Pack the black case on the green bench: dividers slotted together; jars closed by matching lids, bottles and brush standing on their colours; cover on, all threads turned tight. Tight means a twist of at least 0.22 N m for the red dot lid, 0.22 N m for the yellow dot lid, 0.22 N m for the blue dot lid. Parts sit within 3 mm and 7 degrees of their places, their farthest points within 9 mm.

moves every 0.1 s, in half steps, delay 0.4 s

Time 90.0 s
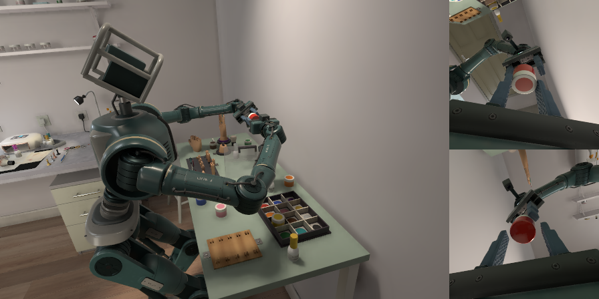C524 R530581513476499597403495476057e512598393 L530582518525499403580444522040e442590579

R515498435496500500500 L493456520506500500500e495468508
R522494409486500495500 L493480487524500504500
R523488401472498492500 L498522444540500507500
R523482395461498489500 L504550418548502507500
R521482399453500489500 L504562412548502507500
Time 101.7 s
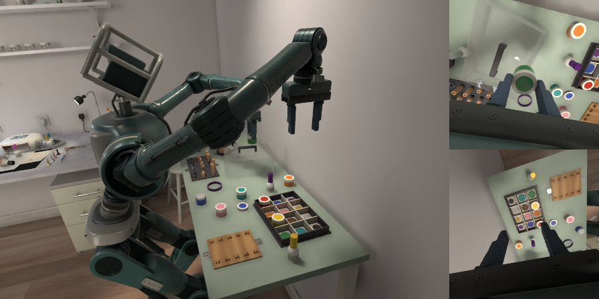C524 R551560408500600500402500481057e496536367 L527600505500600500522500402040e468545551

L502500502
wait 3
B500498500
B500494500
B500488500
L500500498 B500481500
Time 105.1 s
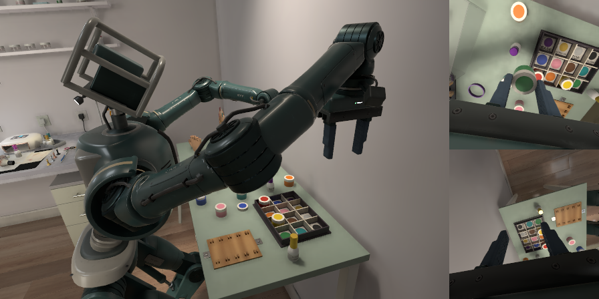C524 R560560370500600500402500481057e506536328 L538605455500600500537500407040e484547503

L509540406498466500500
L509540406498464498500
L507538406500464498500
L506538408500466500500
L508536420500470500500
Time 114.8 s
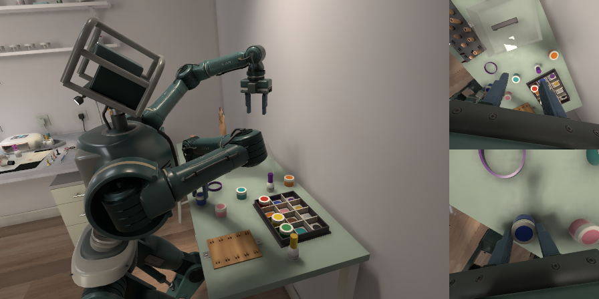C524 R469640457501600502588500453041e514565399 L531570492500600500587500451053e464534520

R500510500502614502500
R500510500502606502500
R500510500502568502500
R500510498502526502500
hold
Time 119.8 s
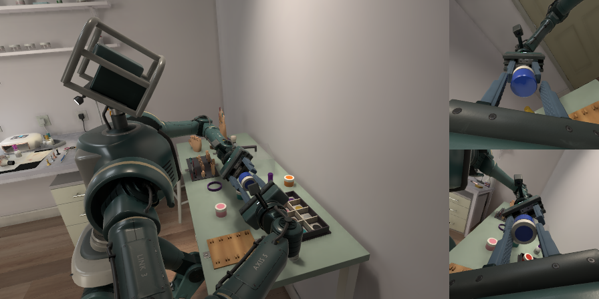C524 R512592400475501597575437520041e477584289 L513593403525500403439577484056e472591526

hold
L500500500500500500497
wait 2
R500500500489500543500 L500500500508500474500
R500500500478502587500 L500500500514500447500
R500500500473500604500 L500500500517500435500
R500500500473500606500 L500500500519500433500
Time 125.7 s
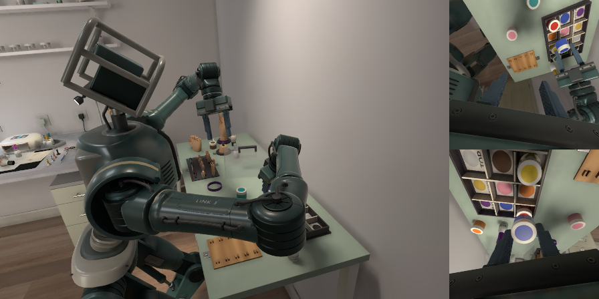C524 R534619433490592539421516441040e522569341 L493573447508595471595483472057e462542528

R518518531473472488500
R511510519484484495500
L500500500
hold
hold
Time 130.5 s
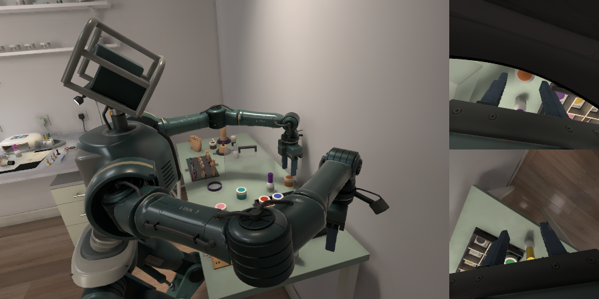C524 R561620370500600500451500413053e509565316 L561631479500600500530500405057e490574503

L502498498
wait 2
L500522500
L502544502498500500500
L502550502
L500540500
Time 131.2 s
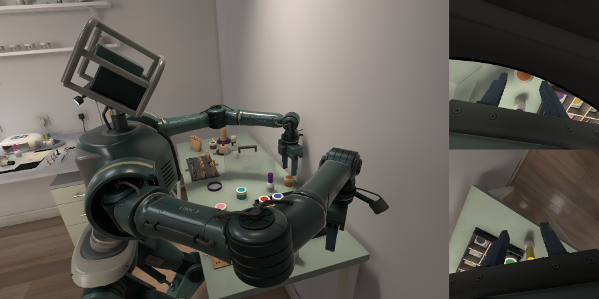C524 R561620371500600500451500413053e509565316 L562631479501600500531500405057e491574502

L500522498
hold
hold
L500498500500500500482
hold
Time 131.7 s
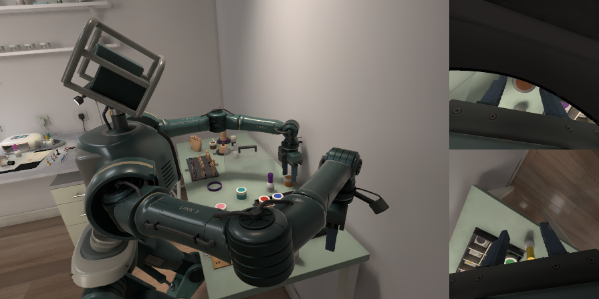C524 R561620371500600500451500413053e509565316 L562641479501600499531499405057e491579502

L500500500
hold
hold
hold
L500500500500500500497
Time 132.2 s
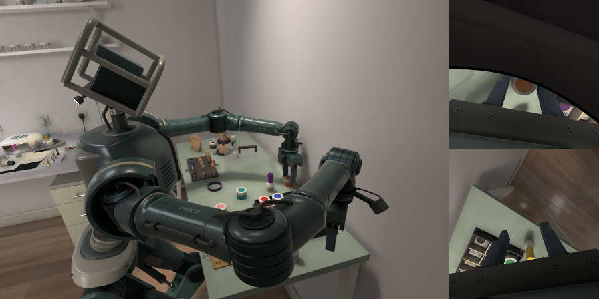C524 R561620371500600500451500413053e509565316 L562641479501600499531499405041e491579502

L500496500
L498474498
L495450490500496500500
R500498500 L482438467500484500500
L470440444500474500500
L461450431500468500500
L455460423500466502500
L454472417500464502500
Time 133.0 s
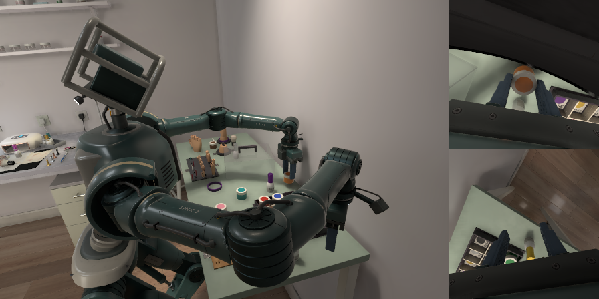C524 R561620371500600500451500413053e509565316 L560632476501600499535499406040e490575503

L452484412500462502500e505482484
L454496415500462500500e507488480
L454506415500464500500e510492475
L452514414500464500500
L454518417500466500500
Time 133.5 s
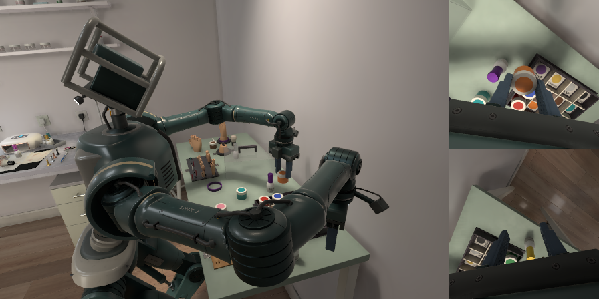C524 R561620371500600500451500413053e509565316 L549623455500600500563500422040e490569502

L461518429498470502500
L470516444498476502500
L482510467500486500500
L493504489500494500500
L500500500
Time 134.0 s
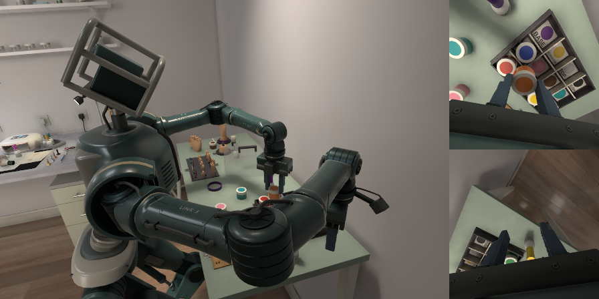C524 R561620371500600500451500413053e509565316 L537626434500600500584500445040e493568494

hold
L500504500
L500526498
L502550498498500500500
L502556500
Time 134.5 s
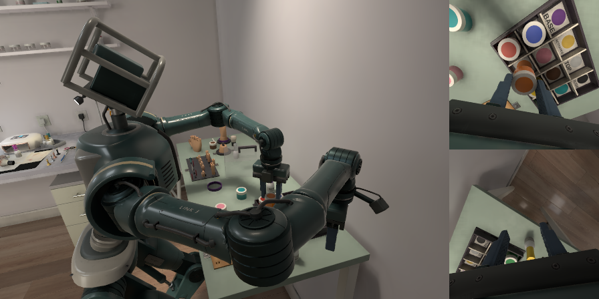C524 R561620371500600500451500413053e509565316 L534627430500600500587500451040e494569492

L500548502
L500530500500500498500
L500514500500500498513
hold
hold
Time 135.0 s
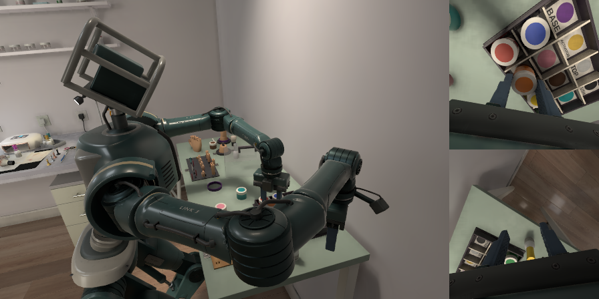C524 R561620371500600500451500413053e509565316 L534638429500600499587500451040e494575492

hold
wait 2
R486500525500488500503 L500472506
R470500554500474500500 L497444516502498502500
R457500577500462500500 L493436548504490502500
R450500587500456500500e520488535 L489444577504484502500
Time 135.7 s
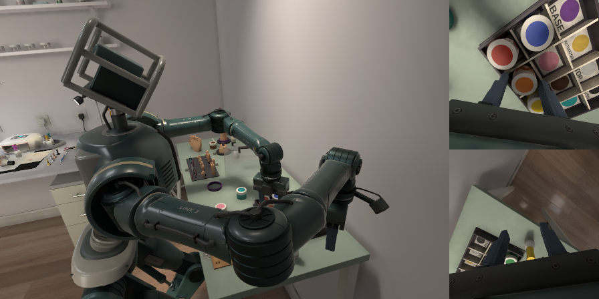C524 R561620371500600500451500413053e509565316 L534640429501600499587499451053e494575492

R445500592500454500500e521486542 L485452597506482502500
R445498592502454500500 L483460599506480504500
R448500591502454500500 L483464599506480504500
R447500593500454500500 L483462603508480503500
R447500593500454500500 L483462601508480503500
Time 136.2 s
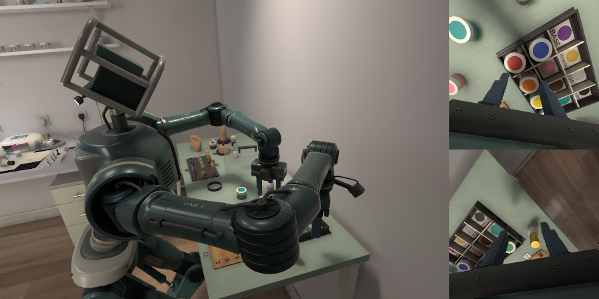C524 R552620388501600500479500402056e514563324 L533627441499600501591501458053e490567504

R447500593500454500500 L483462601508480503500
R448502591502454500500 L485466601508482503500
R448504591502454500500e513494579 L483468601506482502500e453482545
R447510593500454500500 L483474605506480502500e449484545
R450516591500454500500 L483484605508480503500
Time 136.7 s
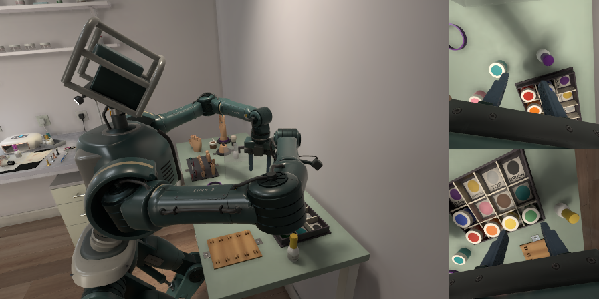C524 R538620412501600500521500402056e521562341 L528616468496600507597505476053e478562521

R448524591500454500500 L482492609508480503500
R450528589500454500500 L482496609508480503500
R450528587502454500500 L482498607508480501500
R450530587502454500500 L482500607510480501500
R457526577500460500500 L482500609510480501500
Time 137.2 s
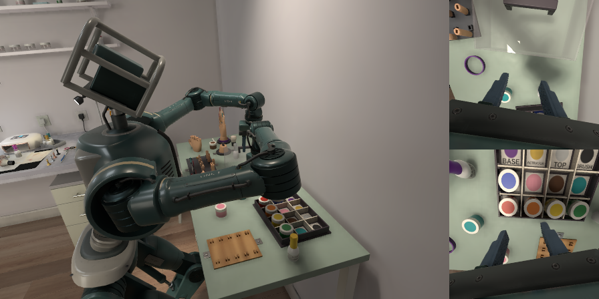C524 R524623437501600500561500420056e523563364 L524610496493599511599508494053e465560533

R466520560500470500500 L482502607508482501500
R480512535502482500500 L482506607508482501500
L482512607510480501500e469502514
R500500500 L483516605510480499500
L485520605508482499500
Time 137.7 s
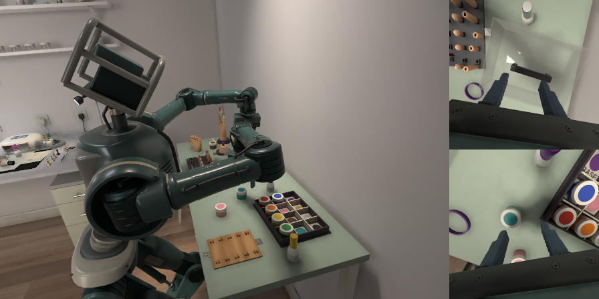C524 R511630459500600500587500450056e520568386 L519610525489598517599509513053e454562540

L483526605508482499500
L483528603510482499500
L483526603510482499500
L483526603510480499500
L483526603510480499500
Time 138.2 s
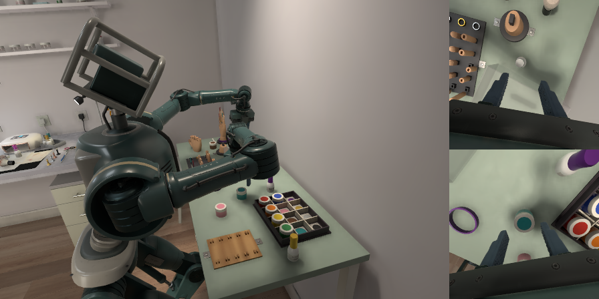C524 R509631462500600501589500454056e519568387 L514614553486597521595507531053e448565543

L485526601510482499500
L488522587508486499500
L489518571508488499500
L495510540
L499504514502498498500
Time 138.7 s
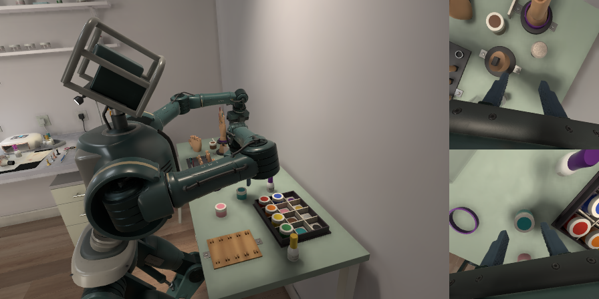C524 R509631462500600501589500454056e519568387 L510621581482595526588503548053e449568543

hold
hold
hold
hold
L502500498
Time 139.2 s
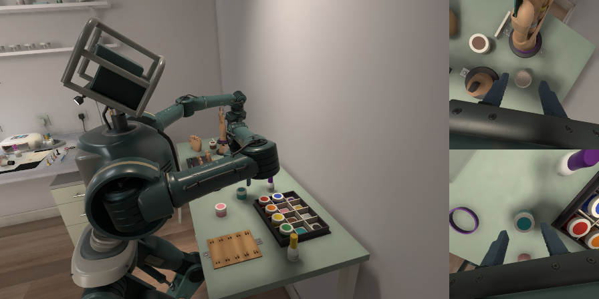C524 R509631462500600501589500454056e519568387 L508624594481594529584500554053e453570541

hold
L500502500
hold
hold
R500524500
R500546500
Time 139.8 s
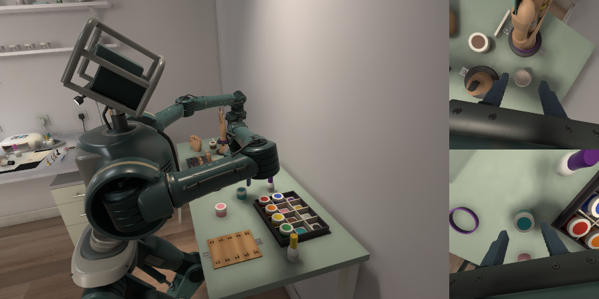C524 R509631462500600501589500454056e519568387 L508624594482594529584500554053e453570541

R500550500
R500538500
R500524500
hold
R500500500
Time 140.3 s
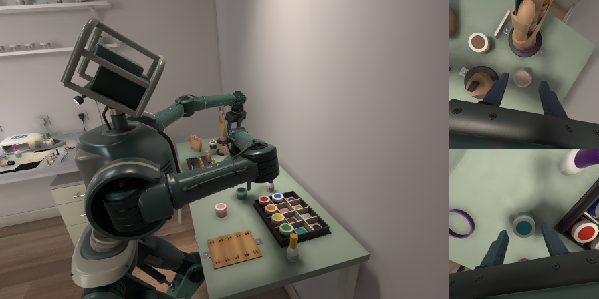C524 R509638462500600501589500454056e520572387 L508625594481594529584500554053e453570541

R500498500500500500482
hold
R500500500
hold
hold
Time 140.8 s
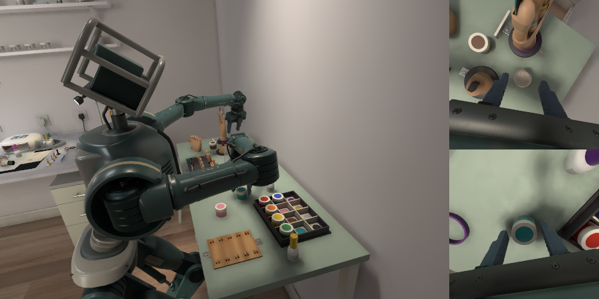C524 R509641462500600501589500454054e520573388 L508624594482594529584500554053e453570541

hold
R502474496500500500497
R509448491
R526436470
R544444447
R555452432500502500500
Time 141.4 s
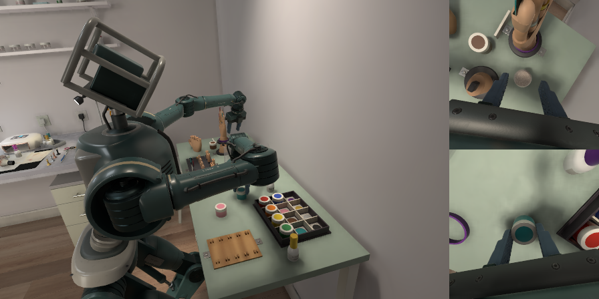C524 R510639462500600501589500454040e520572387 L508625594481594529584500554053e453570541

R559462426
R561472424498502500500
R564480422498502500500
R564490422
R564498420500502500500
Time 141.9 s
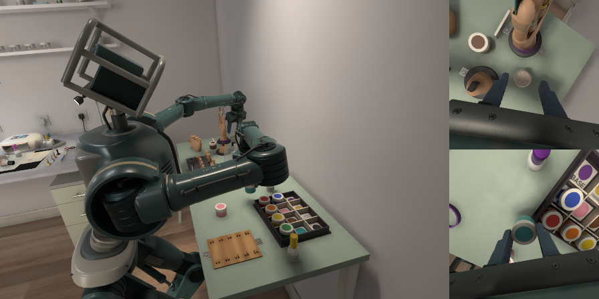C524 R521625448501600501589500454040e523565372 L508625594482594529584500554053e453570541

R564506420
R564510420
R562514422498502500500
R559518424
R555518434e491504457
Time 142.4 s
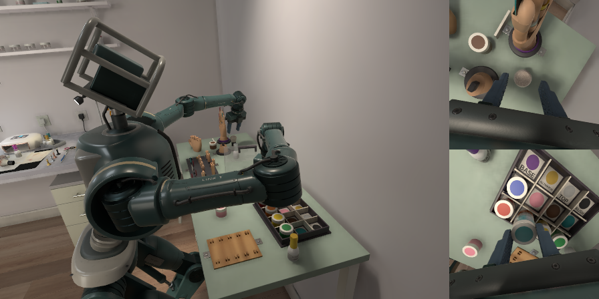C524 R538623427501600501588500452040e523565352 L508624594482594529584500554053e453570541

R544514449
R524506470
hold
R500500500
hold
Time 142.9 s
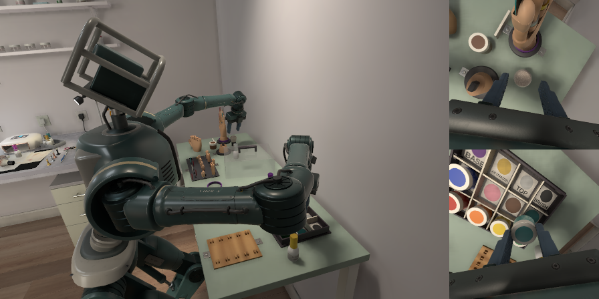C524 R552627408501600500587499451040e521567339 L508624594482594529584500554053e453570541

hold
hold
R500528500502500500500
R500554500
R500560500
R500548502
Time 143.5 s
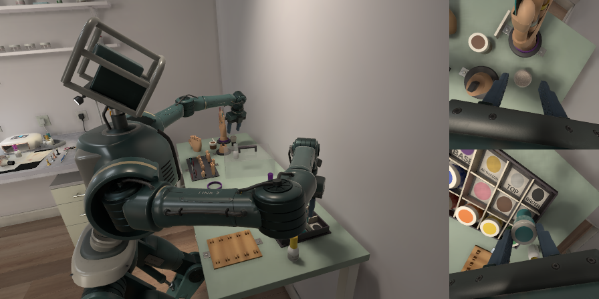C524 R553627407501600500587499451040e521568338 L508625594481594529584500554053e453570541

R500530500 L500500500
R500512500500500500513
R500502500
R500502500
hold
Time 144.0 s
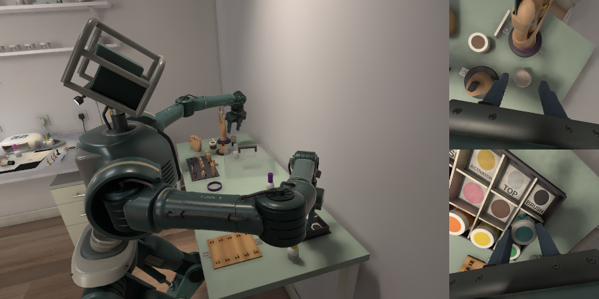C524 R553639407501600501587500451040e521574339 L508625594482594529584500554053e453570541

hold
hold
R500468496 L500528502
R503436490 L498556502
R508416470 L498562502
R512414447 L498550502500500500482
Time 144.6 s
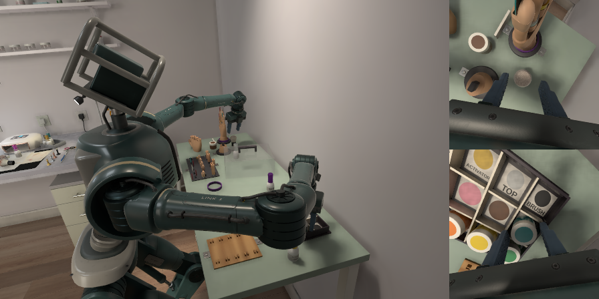C524 R553640407501600501587500451053e521574339 L508625594481594529584500554053e453570541

R517414433 L500526500
R517416429 L500508500
R515418429 L500500500
R517418427
R517420429e476470468
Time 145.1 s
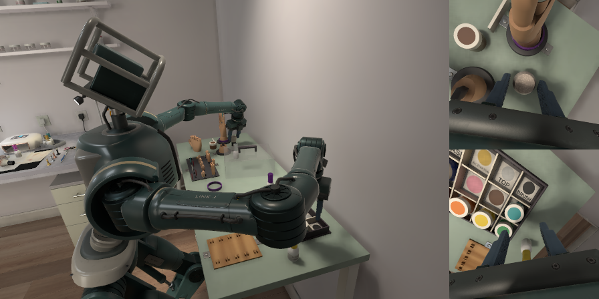C524 R556620397501600501587500451053e518566331 L508637594481594529584500554039e454575541

R517420431e478468474
R514430439498500502500
R512442449
R506468470
hold
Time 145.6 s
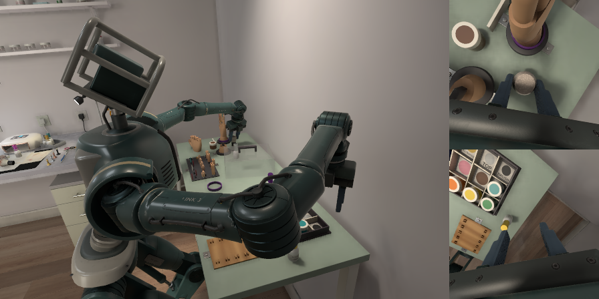C524 R560598378501600501587500451053e511558321 L508637594481594529584500554037e454575541

R502500500
hold
hold
hold
hold
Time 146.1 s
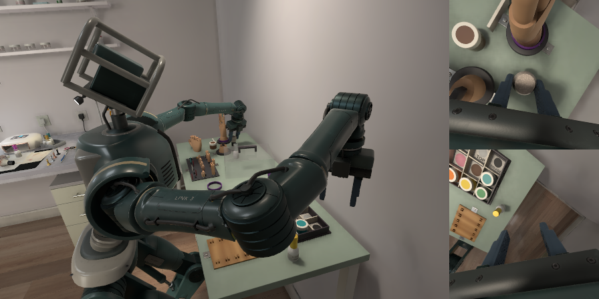C524 R561590371500600500587500451053e510555319 L508637594481594529584500554037e454575541

L502470494500502500500
L505442484498508500500
L515432455492520501500
L525440426488530503500e484468505
L533446408486538503500e486468503
L531452404488540503500
L533456400486540503500
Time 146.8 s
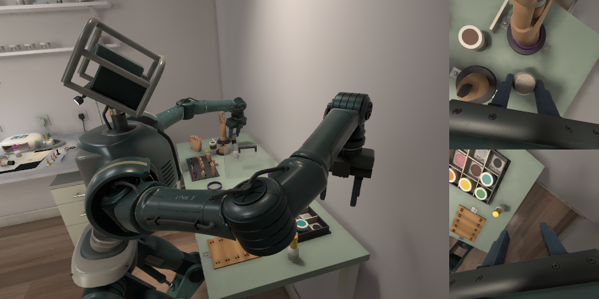C524 R561590371500600500587500451053e510555320 L508629592483594529586500551037e451571542

L533456400486540503500
L533456402488542501500
L533454400488542501500
L533456402488542501500
L533456400488542499500
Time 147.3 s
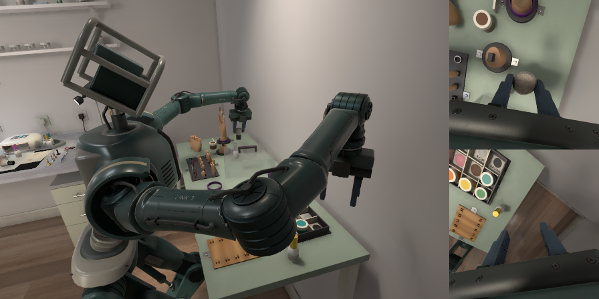C524 R561590371500600500587500451053e510555320 L517616567489597522598507517037e449565542

L533460402490542497500e527474482
L533464400490542497500e527476480
L535474396492542497500
L535486394492542497500
L535494394492542497500
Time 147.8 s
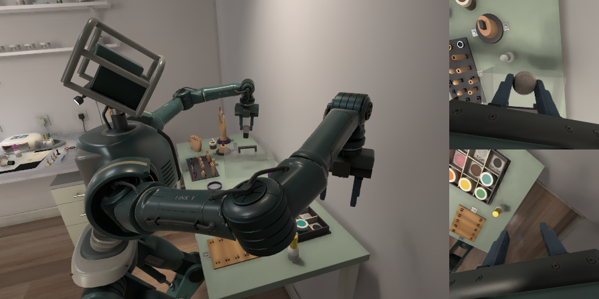C524 R562590371500600500587500451053e510556320 L525604540497599515597507477037e454560539

L536498392492544495500
L536500390494544496500
L533502394494542494500
L536502392494542494500
L535502394496542494500e545494455
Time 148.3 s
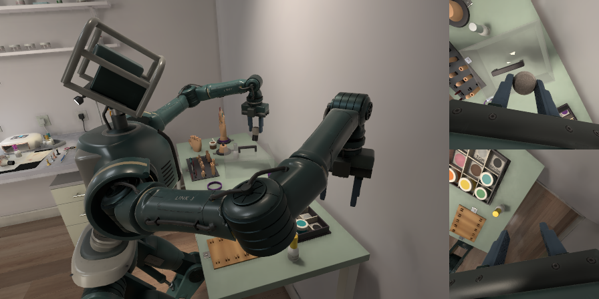C524 R561590371500600500587500451053e510556320 L534598512504600508580502441037e465557532

L536506392497542492500e543496453
L536512392497544492500e542500451
L533522396499542492500e544512449
L533530398499542490500e542516449
L533536398499542490500
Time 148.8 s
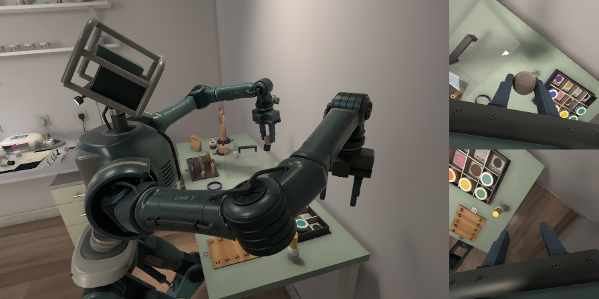C524 R562590371500600500587500451053e510555320 L544599483511599501551495414037e477557520

L535538400499542488500
L533538400501542488500
L533538398501542488500
L533538400501542488500
L533538400501542486500
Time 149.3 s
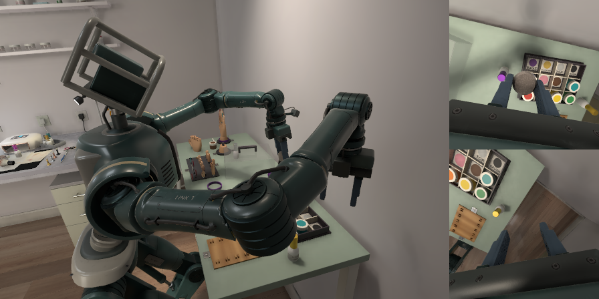C524 R561590371500600500587500451053e510555319 L553606455519598494513492401037e488561506

L533536402503540484500
L531536402505540486500
L528532414505534486500
L523526429503528488500
L513516459501516492500
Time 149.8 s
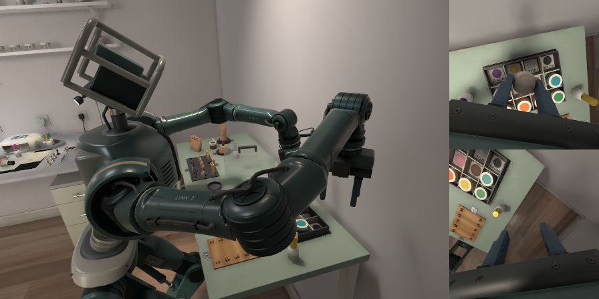C524 R562590371500600500587500451053e510555320 L562616428526596487474494404037e495568486

hold
hold
hold
hold
hold
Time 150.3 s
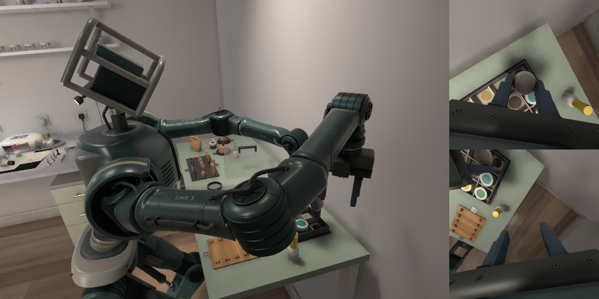C524 R562590371500600500587500451053e510555319 L567623410531593482451500413037e497572473

L500526502
L500550502
L500556502
L500546502
L500530500
L500512500500500500513
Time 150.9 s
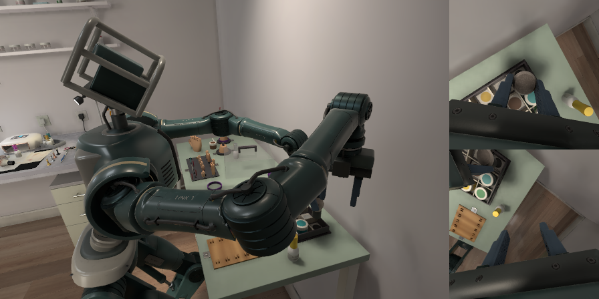C524 R561590371500600500587500451053e510555319 L567627411531593482451500413037e497574473

hold
L500500500
hold
hold
hold
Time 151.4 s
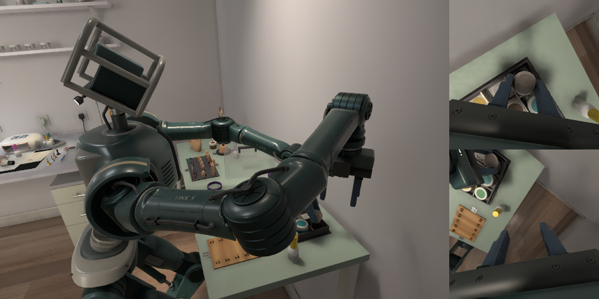C524 R562590371500600500587500451053e510555319 L567635411531593482451500413044e497578473

hold
L498468502498498500506
R496502504500500500503 L491438509498494502500
R479510519 L471432536493474508500
R459522537 L448446560487452513500
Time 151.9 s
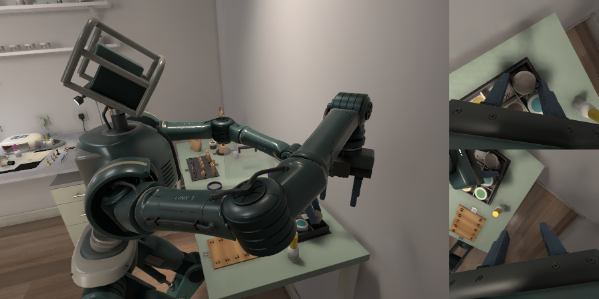C524 R561590371500600500587500451053e510555319 L567635411531593482451500413050e497578473

R442532554 L434458580483438515500
R431538563 L428466585481432517500
R427540565 L428474585481432517500
R427542565502498500500 L428476585483432517500
R425542567e513502521 L426474587483430517500
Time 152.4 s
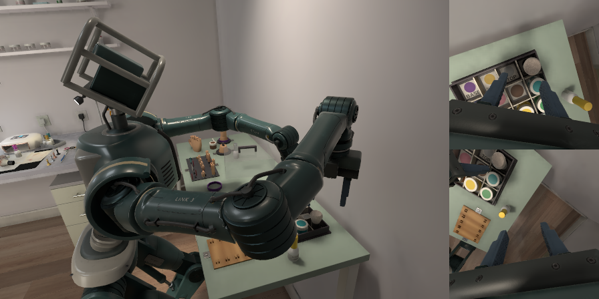C524 R554594378500600500587500451056e510557319 L558620422530594483480489403056e495569489

R425540567e514496527 L424472587483430517500
R427538565 L426476587485432517500e438482582
R429540565 L430480589485430517500e432484577
R427542567500498502500 L433484594485428515500
R427540567 L437490598487428515500
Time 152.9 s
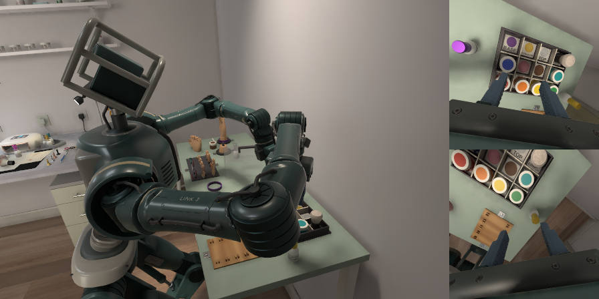C524 R534605396501600500588499452056e513558323 L538613445526595485543475413056e483565515

R427540567 L441494602487430515500
R427540567 L445498602487430515500
R427540565500498500500 L449500603487430513500
R427542565 L449500605489428513500
R427542567 L449500605489430513500e407508536
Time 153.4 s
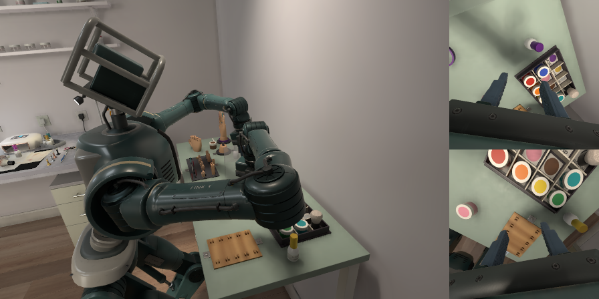C524 R515616414500600500588500453056e519559338 L521609470522597488588475460056e463563535

R429540565 L447500603489430513500e408508528
R438534558 L449500603491430511500e410514522
R451528547502498500500 L449500603491430511500e413518516
R472516526 L449500603491430511500e415516510
L449500601493432512500
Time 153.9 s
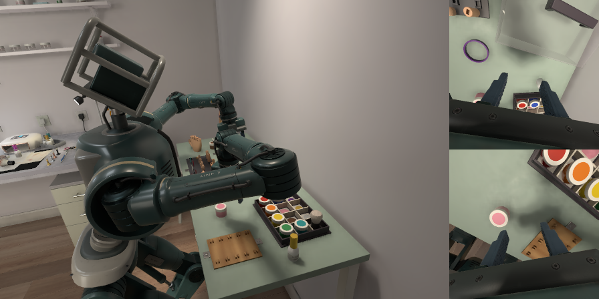C524 R496627431500600500589500454056e523562362 L507609497518598490596485526056e438567546

L449500603495430512500
L449500603495428510500
L449500605495428510500
L449500605495430510500
L449500601495430510500
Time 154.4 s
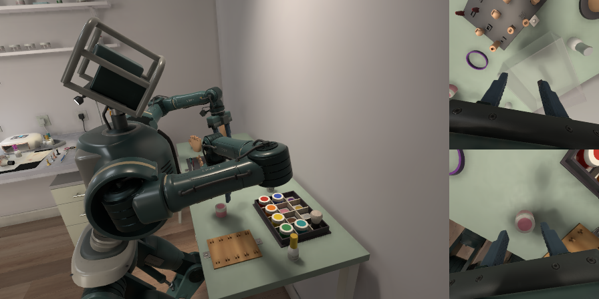C524 R489631438500600501589500454056e523564371 L494609525514599492561498579056e416571549

R500500500 L449500603495428510500
L451500601497430508500
L449500605499430508500
L449502603499430508500
L455506599499428508500
